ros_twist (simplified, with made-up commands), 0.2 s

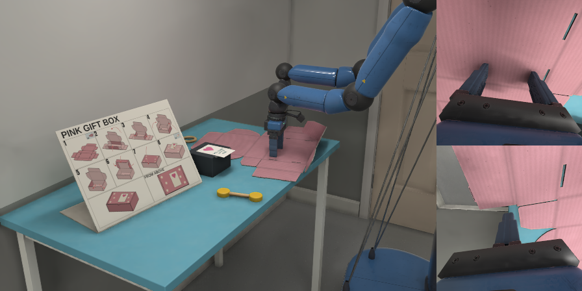R 579 -227 36, 5 -3 -100, -1 100 -3, 0. L 529 39 15, 0 0 -100, 0 100 0, 80. Base. Camera 95 1749 697, 34 -87 -35, -93 -36 -2

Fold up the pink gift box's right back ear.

right_twist: {linear: {x: 0.026, y: 0.012, z: -0.083}, angular: {x: 0.01, y: 0.03, z: 0.00}}
right_gripper: {position: 0.000}
left_twist: {linear: {x: 0.000, y: 0.000, z: 0.000}, angular: {x: 0.00, y: 0.00, z: 0.00}}
left_gripper: {position: 0.080}
cmd_vel: {linear: {x: 0.000, y: 0.000}, angular: {z: 0.00}}
